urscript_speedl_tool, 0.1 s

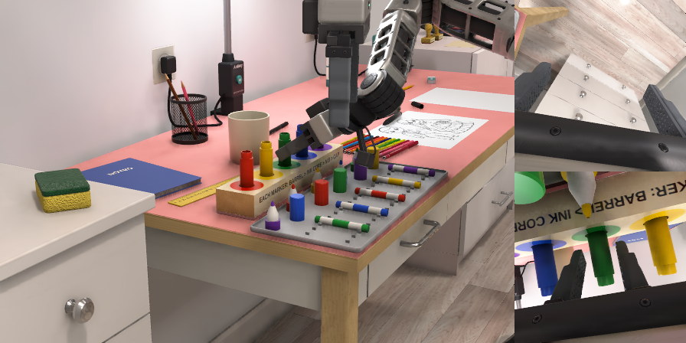R 53 389 1366, -71 57 41, -51 0 -86, 37. L 93 190 855, 0 100 0, -19 0 -98, 110. Base. Camera 1212, 0 30 95, 100 1 0

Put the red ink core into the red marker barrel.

speedl(in_tool([0.001, -0.002, -0.042, -0.01, 0.45, 0.02]), a=5) # right
rq_move(170) # right
speedl(in_tool([0.000, 0.000, 0.000, 0.00, 0.00, 0.00]), a=5) # left
rq_move(0) # left
set_base([0.000, 0.000, 0.00])
